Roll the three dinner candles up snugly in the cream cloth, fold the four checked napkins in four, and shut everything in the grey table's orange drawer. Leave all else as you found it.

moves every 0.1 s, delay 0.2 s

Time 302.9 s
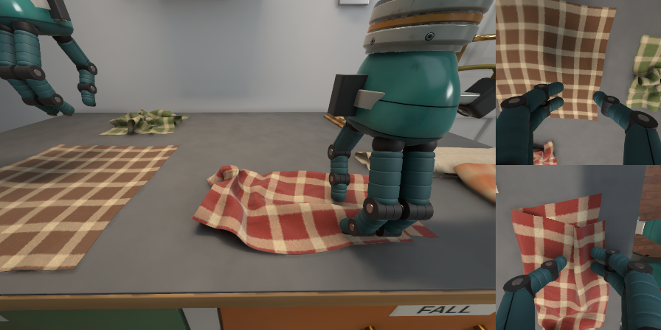C530 R527535287500600499500499400033t500475645i512525646m488525646e602465290 L430514324500600500501500600040t500529645i512472647m488472647e376451273 E500530

R504501505500497500500t500492500i500505500m500506500
R503501505500498500500t500493501i500505501m500506501
R503501504500498500500t500492501i500507501m500507501
R503501504500498500500t500494500
R504502504500498500500t500493500i500507500m500506500
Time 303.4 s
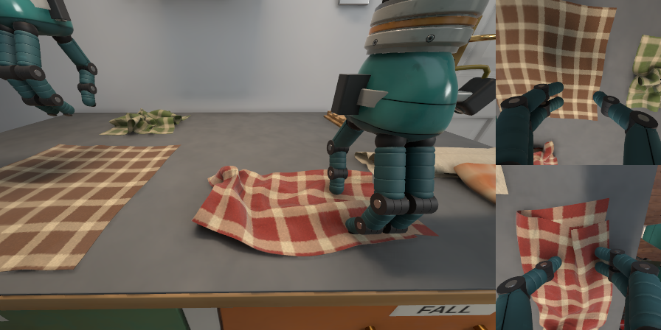C530 R528535289499600499504499400047t500467645i512531646m488531647e603465289 L430514324500600500501500600040t500529645i512472647m488472647e376451273 E500530

R504502504500498500500m500505500
R504502504500498499500t500494500i500506500m500506500
R504501504e501496499
R504501504501498500500t500494500i500505500m500506500e502496498
R503501504
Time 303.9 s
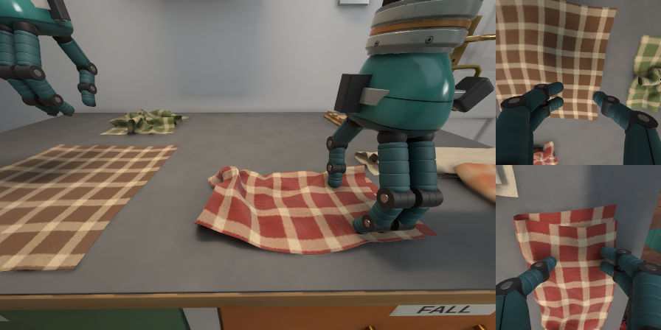C530 R530536291500600498508498400061t500460645i512539646m488538647e605465288 L430514324500600500501500600040t500529645i512472647m488472647e376451273 E500530

R503501504500498500500t500499500m500505499
R504501504t500501500m500502500
R504501504t500503500i500498500m500498500
R503501504501499500500t500502500
R503501504t500499500i500499500m500499500
